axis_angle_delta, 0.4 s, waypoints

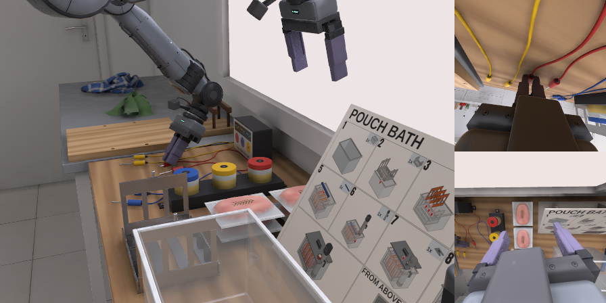R 305 -235 1128, 28 0 -96, 0 -100 0, 94. L 204 239 819, -61 -6 -79, 10 -100 0, 11. Base. Camera -232 -859 1274, 46 82 -35, 87 -50 -2

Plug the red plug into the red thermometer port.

left position: 0.9 0.0 3.0; rotation: -0.36 -0.59 -0.72 16.3; gripper: 0.0
